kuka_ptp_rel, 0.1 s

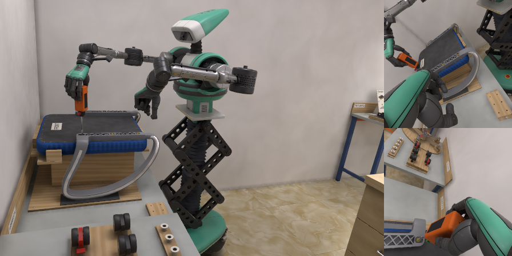R joints 97 -3 -82 45 97 -61 -19, 598 149 445, 3 0 -100, 43 90 2, 36, tips 20 17 125, 21 68 126, 3 68 126, -12 58 121, -27 63 110. L joints 58 96 -49 93 131 -89 -81, 366 446 436, 1 0 -100, -16 99 -1, 13, tips 17 -27 106, 17 -66 107, 6 -43 74, -10 -41 65, -21 -39 59. Torso joints 294. Base. Camera 622 1466 739, -37 -88 -30, -93 36 10

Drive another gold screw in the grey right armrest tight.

R: PTP_REL {A1 0.71, A2 1.47, A3 -0.20, A4 3.33, A5 -0.62, A6 -0.16, A7 2.85}
R: GRIP(20.6)
L: PTP_REL {A1 0.01, A2 0.08, A3 -0.01, A4 0.10, A5 0.04, A6 0.04, A7 0.02}
L: GRIP(12.8)
